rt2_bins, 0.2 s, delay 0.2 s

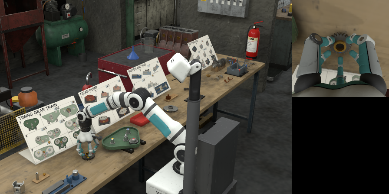R 700 87 40, -1 0 -100, 68 74 0, 58, tips 0 -37 146, 35 -12 147, 21 30 147, -22 30 147, -35 -12 146. Base. Camera -710 1381 1247, 55 -73 -41, -80 -60 0

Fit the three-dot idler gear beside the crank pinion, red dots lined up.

0 128 128 128 128 128 128 215 128 133 128 122 130 128 125 123 128 131 123 128 133 129 128 128 128 128
